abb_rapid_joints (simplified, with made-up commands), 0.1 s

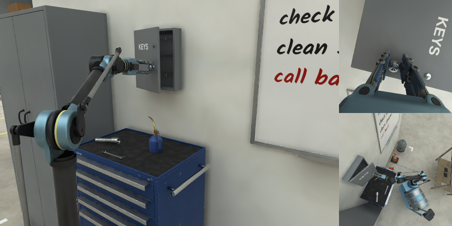R joints -77 2 69 -81 34 -8, 562 689 485, 72 68 -10, 8 6 100, 34. Camera 483 -720 577, 14 96 -25, 99 -15 -1
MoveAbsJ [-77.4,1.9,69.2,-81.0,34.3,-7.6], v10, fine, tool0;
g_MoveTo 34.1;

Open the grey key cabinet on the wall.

MoveAbsJ [-84.3,0.9,69.1,-82.5,44.3,-6.4], v400, fine, tool0;
g_MoveTo 0.0;
